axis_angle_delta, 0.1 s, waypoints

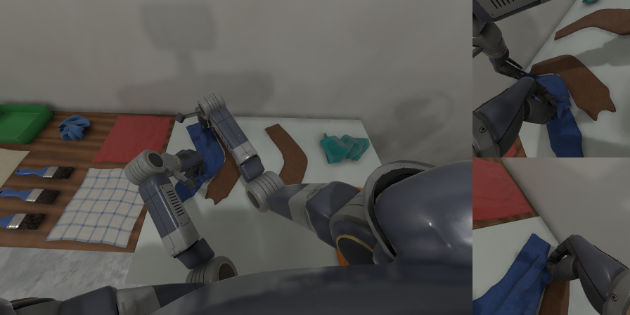R 639 -44 868, 2 0 -100, 99 13 2, 0, tips 14 46 121, 17 58 126, 3 54 124, -12 50 122, -28 52 109. L 428 27 867, 1 -1 -100, -69 72 -2, 0, tips 16 -44 122, 20 -58 126, 4 -56 124, -12 -51 122, -28 -53 110. Base. Head -17 57. Camera 100 -21 1432, 52 -16 -84, -29 -96 0

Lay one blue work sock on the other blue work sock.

right position: 0.3 1.0 -1.0; rotation: 0.49 0.87 0.00 0.3; thumb: 0.5 2.4 -1.3; index: 0.3 -2.1 -0.8; middle: 0.1 -0.8 -0.4; ring: 0.0 0.0 0.0; little: 0.0 0.0 0.0
left position: 0.3 1.0 -1.0; thumb: 0.4 -2.6 -1.4; index: 0.0 2.0 -0.9; middle: 0.0 0.7 -0.3; ring: 0.0 -0.1 0.0; little: 0.0 -0.1 0.0
base: -0.1 0.0 0.0
